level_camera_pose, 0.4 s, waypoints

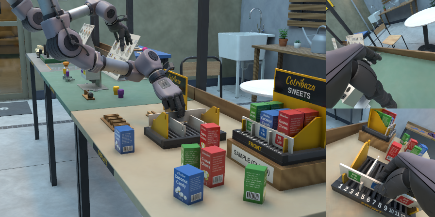R 62 383 1426, 30 95 8, 44 -7 -90, 0, tips 15 40 124, 21 55 126, 5 54 125, -12 43 56, -28 40 51. L -182 208 2042, 19 97 13, -21 17 -96, 96, tips 15 12 123, 26 -105 124, 5 -106 125, -16 -106 122, -40 -102 103. Base. Camera 460, 0 25 97, 100 -1 0
R516596606530595508544493410000t500500500i500500500m500500500r500500500l500500500 L454552760519597513479517404096t500500500i500500500m500500500r500500500l500500500 B500500500

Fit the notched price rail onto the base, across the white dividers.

R516599606t504527487i499484493m500487493 L454552760519597513478517404096
